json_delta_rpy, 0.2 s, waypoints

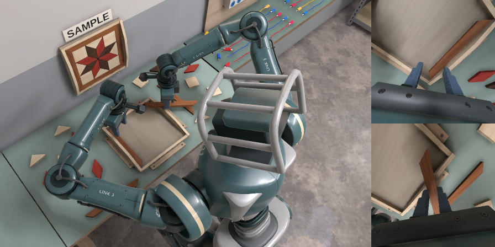R 422 -62 59, -1 0 -100, 79 -61 0, 20. L 445 139 60, 0 0 -100, -47 89 0, 46. Base. Camera -122 422 1051, 36 -40 -84, -67 -74 6

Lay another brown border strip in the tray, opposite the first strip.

{"right": {"position": {"x": -2.9, "y": 12.8, "z": 0.0}, "rotation": {"roll": 0.2, "pitch": -0.4, "yaw": -14.5}, "grip": 0.11}, "left": {"position": {"x": 30.7, "y": 6.5, "z": 0.0}, "rotation": {"roll": 0.0, "pitch": 0.0, "yaw": 16.5}}, "base": {"forward": -0.1, "left": 0.0, "turn_left": 0.0}}
